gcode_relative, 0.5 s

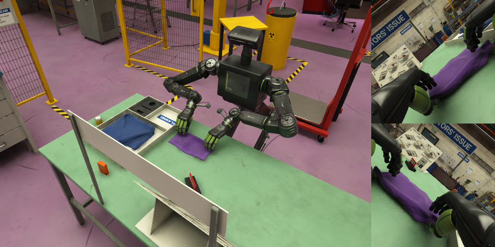R 457 -121 31, 39 9 -92, 90 19 40, 30, tips 15 24 125, 21 69 127, 4 70 126, -14 71 123, -30 73 111. L 459 65 29, 37 -9 -92, -90 20 -38, 34, tips 15 -22 124, 21 -72 127, 3 -72 126, -14 -74 124, -30 -74 112. Base. Camera 1382 671 1055, -60 -51 -62, -64 77 -2

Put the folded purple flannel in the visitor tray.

T1 G91 G1 X1.0 Y-0.1 Z15.4 A-1.0 B5.5 C-0.1 S58.3
T1 M100 (thumb) 0.1 0.6 -0.8
T1 M100 (index) -0.3 2.1 -0.3
T1 M100 (middle) 0.2 1.7 -0.6
T1 M100 (ring) 0.4 3.0 -0.8
T1 M100 (little) 1.1 3.4 -1.0
T2 G91 G1 X0.8 Y0.6 Z15.3 A1.1 B5.4 C0.1 S62.6
T2 M100 (thumb) 0.1 0.0 -0.1
T2 M100 (middle) 0.4 -3.3 -0.3
T2 M100 (ring) 1.7 -4.2 -1.3
T2 M100 (little) 1.0 -2.8 -0.8
